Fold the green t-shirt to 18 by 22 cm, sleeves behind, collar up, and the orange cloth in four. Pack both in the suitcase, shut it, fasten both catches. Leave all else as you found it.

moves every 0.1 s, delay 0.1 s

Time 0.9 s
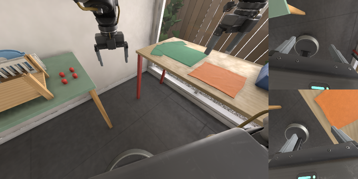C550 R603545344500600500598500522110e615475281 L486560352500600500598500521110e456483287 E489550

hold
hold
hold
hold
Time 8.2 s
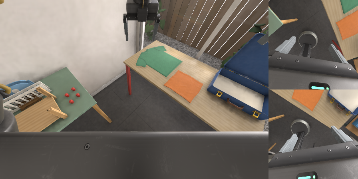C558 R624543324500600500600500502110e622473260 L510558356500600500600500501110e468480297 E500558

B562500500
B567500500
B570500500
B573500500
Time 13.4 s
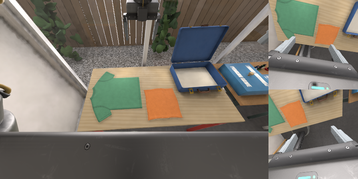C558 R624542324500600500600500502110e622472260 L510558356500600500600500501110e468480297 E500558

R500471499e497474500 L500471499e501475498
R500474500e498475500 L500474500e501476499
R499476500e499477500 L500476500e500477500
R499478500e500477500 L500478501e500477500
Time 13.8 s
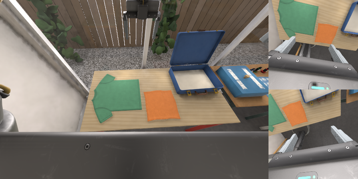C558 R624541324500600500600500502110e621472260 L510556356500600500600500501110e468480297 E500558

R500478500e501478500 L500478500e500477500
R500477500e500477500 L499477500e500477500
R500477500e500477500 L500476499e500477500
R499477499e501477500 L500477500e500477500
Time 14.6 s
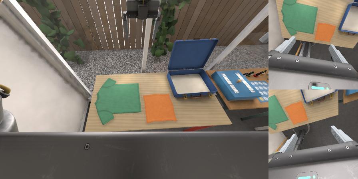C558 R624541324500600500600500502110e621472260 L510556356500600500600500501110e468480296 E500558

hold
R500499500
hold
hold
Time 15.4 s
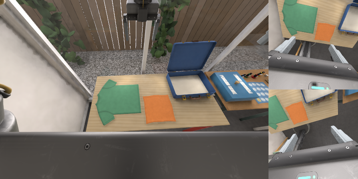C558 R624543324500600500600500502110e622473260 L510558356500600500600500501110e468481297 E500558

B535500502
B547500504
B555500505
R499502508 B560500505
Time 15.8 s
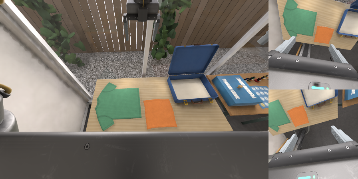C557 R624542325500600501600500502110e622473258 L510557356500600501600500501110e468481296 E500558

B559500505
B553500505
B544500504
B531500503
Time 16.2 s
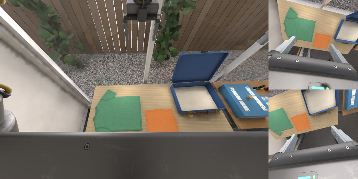C558 R624543324500600500600500502110e622472258 L510558355500600499600500501110e468480295 E500558

B517500502
hold
hold
hold
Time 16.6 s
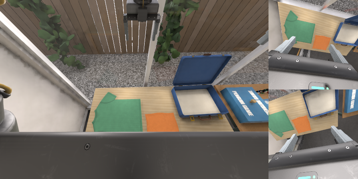C558 R624543324500600500600500502110e622472259 L510558356500600500600500501110e468481297 E500558

hold
hold
hold
hold
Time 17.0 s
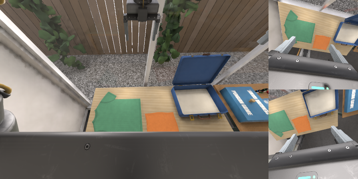C558 R624543324500600500600500502110e622472260 L510558356500600500600500501110e468481297 E500558

hold
hold
hold
hold
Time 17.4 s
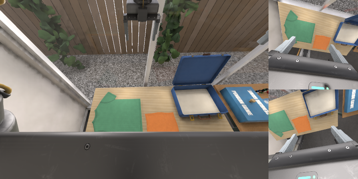C558 R624543324500600500600500502110e622472260 L510558356500600500600500501110e468481298 E500558

L500501501
L499504502500498500500
L498508503500495499500
L496512503499492499500
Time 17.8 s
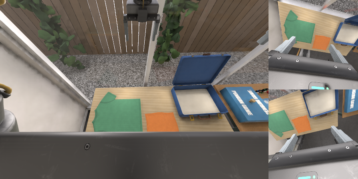C558 R624543324500600500600500502110e622472260 L510559356500600500600500503110e468481297 E500558

L495517504499490498500
L494523506499486498500
L493529507499483498500
L492534508498479498500e489514518
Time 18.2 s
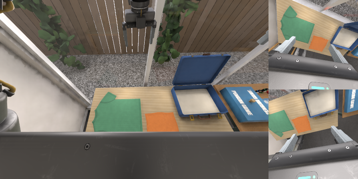C558 R624543324500600500600500502110e622472260 L508566358502600499598498518110e465483302 E500558

L491539507498477498500
L489543506497474498500
L488548504497471497500
L487552502497468497500
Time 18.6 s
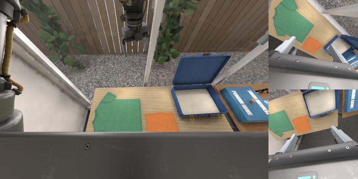C558 R624543324500600500600500502110e622473260 L505581360506600497588497548110e460490309 E500558

L485557500496466498500e478531525
L484561497495463498500e478535525
L482564493495461499500
L482565489495460499500
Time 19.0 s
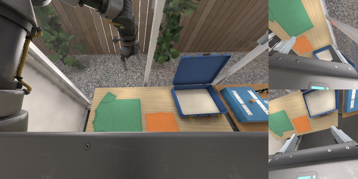C558 R624543324500600500600500502110e622472260 L499603360511599495556498583110e452502319 E500558

L481567485494458500500
L480569480494456500500
L478569475493454501500
L477568470493453501500
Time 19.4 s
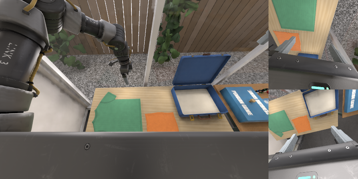C558 R624543324500600500600500502110e622472260 L492630354514599494503506600110e441520328 E500558

L477566465493453502500
L476565460493452503500
L476562456492451503500
L475559453493451503500
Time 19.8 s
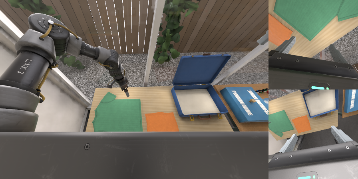C558 R624543324500600500600500502110e622472260 L483655340515599493443514581110e429542332 E500558

L475554450493452504500
L474549447493452504500e470557486
L474546444493452504500e469558481
L474541443494452504500e468555477
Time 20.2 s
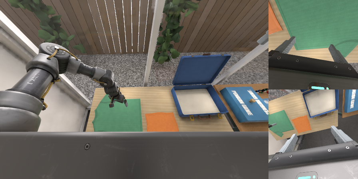C558 R624543324500600500600500502110e622472260 L474675321515599494406516529110e418564329 E500558

L474535444495454505500e471550475
L474531443495455505500e472547472
L475525444496457505500e474544469
L475521445497458505500e475540467
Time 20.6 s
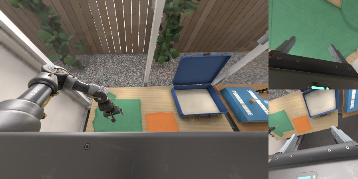C558 R624542324500600500600500502110e622472260 L464689299512599495406510469110e406584319 E500558

L476516448497461505500e476535467
L477513450498463504500e478531467
L478509453498464504500e479527467
L479506457499467504500e481523468
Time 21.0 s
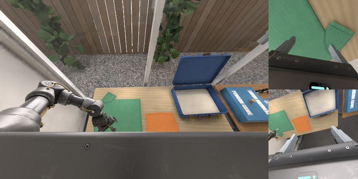C558 R624542324500600500600500502110e622472260 L455695279508600497433503426110e397598306 E500558

L481503461499469504500e483519470
L482502463500472504500e485517471
L484500467500475504500e486515474
L485499471500478503500
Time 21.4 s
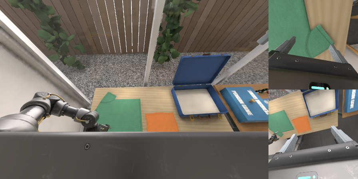C558 R624543324500600500600500502110e622473260 L448696264504600498468500405110e390606295 E500558

L487498476500481502500
L489498479501483502500
L491498484501487502500
L494498487500490501500
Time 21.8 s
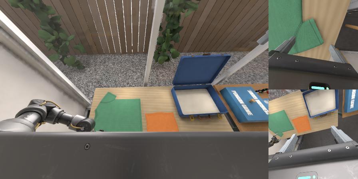C558 R624543324500600500600500502110e622472260 L444695255501600500493500400110e385610286 E500558

L495498492500493501500
L497499495500496501500
hold
L500500499
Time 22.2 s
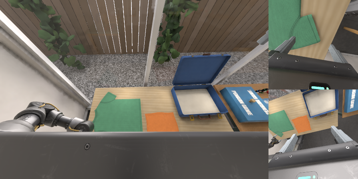C558 R624543324500600500600500502110e622472260 L442695252500600500501500400110e384611283 E500558

hold
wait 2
R501500499
R503500498501500500500
R506501497502500501500
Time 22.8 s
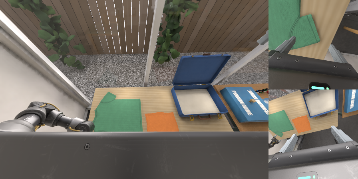C558 R624543324500600500600500502110e622472260 L442695252500600500501500400110e384611283 E500558

R510502495503501502500
R514503494504501502500
R517504492505500503500
R518506491506500503500
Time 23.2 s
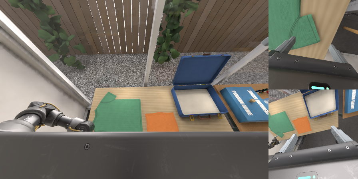C558 R627543323498600504600502501110e626474256 L442695252500600500501500400110e385611283 E500558

R519508491507500504500
R520510491508500504500e529524475
R520514491509500505500e532530475
R518517493509499505500e533535475
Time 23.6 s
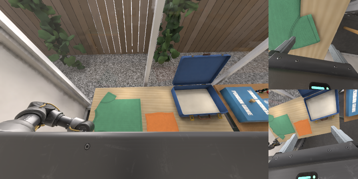C558 R634546320493599513600507502110e636481247 L442695252500600500501500400110e384611283 E500558

R516521495510498505500
R513524498510497505500
R508527502511496506500e532550482
R502528507512495506500e531557487
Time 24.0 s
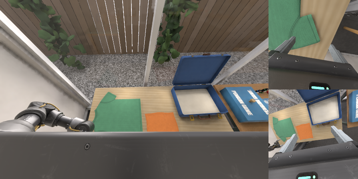C558 R641554318485596525599514505110e648495238 L442695252500600500501500400110e384611284 E500558

R496529513513494506500e529562493
R489531519513492506500e525564501
R483538523511490505500e521564511
R478559523505489504500e516566524
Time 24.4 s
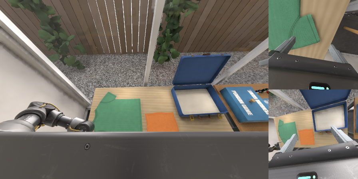C558 R639566323473588540596521518110e661524237 L442695252500600500501500400110e384611284 E500558

R472585519497489504500e512568532
R463604514490491506500e505572538
R452609509487493507500e498572541
R440607504486494507500e491570546
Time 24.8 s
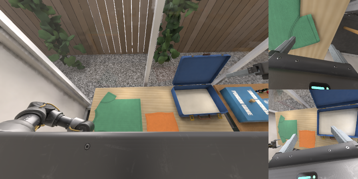C558 R630594329464587534592527529110e664544246 L442695252500600500501500400110e384611283 E500558

R428602497485492505500e484566546
R419594491486490504500e477562548
R412585485487487502500e470559550
R410577478489485500500e463556549
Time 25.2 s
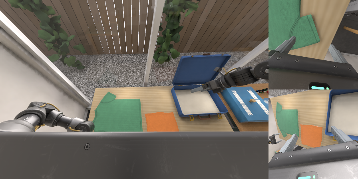C558 R603633329454588513586540532110e658570264 L442695252500600500501500400110e384611283 E500558

R409570471490483498500e457551550
R411561466492481497500e452545548
R415554461494479496500e448540546
R422545458497479495500e445533543
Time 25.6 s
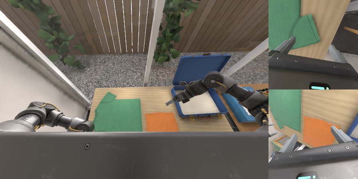C558 R569661319455589490578544544110e642590283 L442695252500600500501500400110e384611283 E500558

R430538456499478494500e443528540
R437533456501477494500e441523537
R447529457502477494500e440518533
R455525459504477494500e440513530
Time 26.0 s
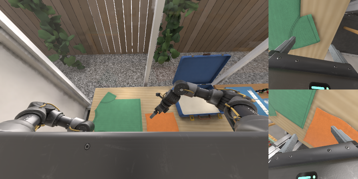C558 R541677302467591477565540565110e620602299 L442695252500600500501500400110e384611283 E500558

R462521461506478494500e441509527
R470518466507479494500e443505523
R477515471508479494500e445502519
R482514476509480495500e447500516
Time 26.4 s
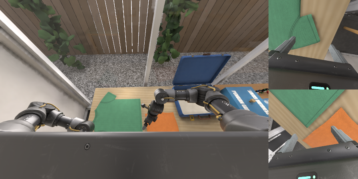C558 R526686287482595476546530584110e598606309 L442695252500600500501500400110e385611283 E500558

R486512481509481495500e451498514
R489511485509482496500e454497511
R492508489509484497500e459496508
R494507492509486497500e464496506
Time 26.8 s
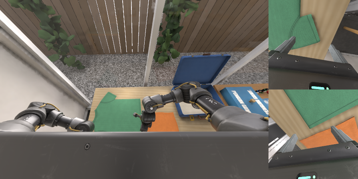C558 R520691279494599484524517596110e579606314 L442695252500600500501500400110e384611283 E500558

R496506494508487498500e468495504
R497505497507489498500e472495503
R498504498506491498500e477496502
R498503499505493499500e481497502
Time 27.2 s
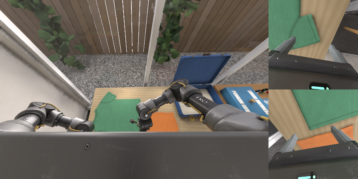C558 R518694277498600494507506600110e566604316 L442695252500600500501500400110e384611283 E500558

R499502500504494499500
hold
hold
R500500500500500500460 L500500500500500500460
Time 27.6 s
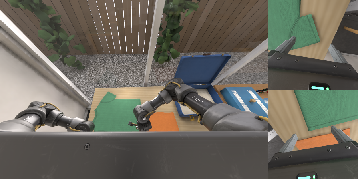C558 R518694277500600500499500600110e560603316 L442694252500600500501500400110e385611283 E500558

R500502500500499500460 L500502500500500500460
R499504500500499500460 L499504500500499500460
R498507500500499500460 L499507499500499500460
R498509500500500500460 L498509499500499500460
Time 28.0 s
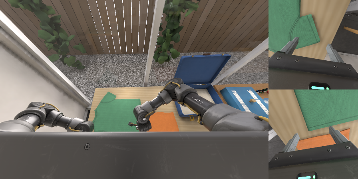C558 R518695277500600500498500600090e560603316 L442695252500600500501500400084e384611283 E500558

R497512499500499500462 L498512498500499500470
R498514499 L498514499
R497515499 L498515499500499499500
R497515500500499500500 L498514500500499499500
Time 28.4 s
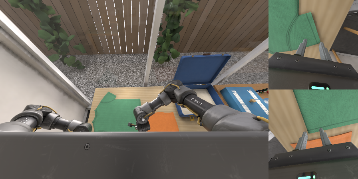C558 R517700276500600500497500600038e560606314 L441700251499600500503500400040e381611279 E500558

R497513500 L498513499
R498511499 L498511500
R498509500500499501500e505508493 L499508500
R499507500e507509492 L499506500500499500500
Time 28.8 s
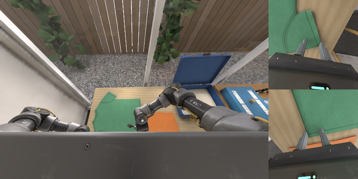C558 R516705276500600500496500600038e560609312 L440705251500600500504500400040e380611276 E500558

Re506507494
hold
hold
L500500500
